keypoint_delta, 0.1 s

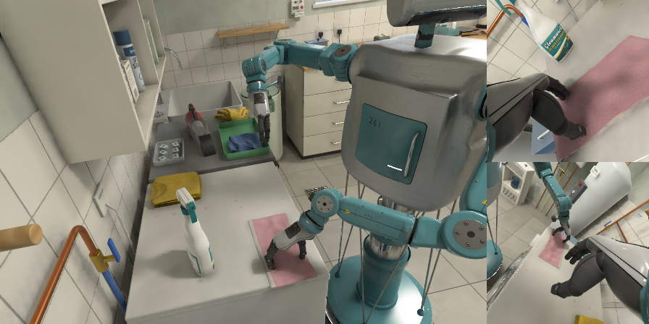R 24 457 890, -1 100 0, 0 0 -100, 60, tips 16 10 125, 21 84 125, 4 84 125. L 54 690 555, -2 100 0, 97 2 22, 72, tips 15 -3 124, 21 -90 126, 4 -91 126. Base. Camera 1555, -6 53 84, 99 10 0

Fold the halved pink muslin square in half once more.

R500500500500500504500500495t500500500i500500500m500500500 L501502499495500499504500501t500500500i500500500m501500500 B500500500
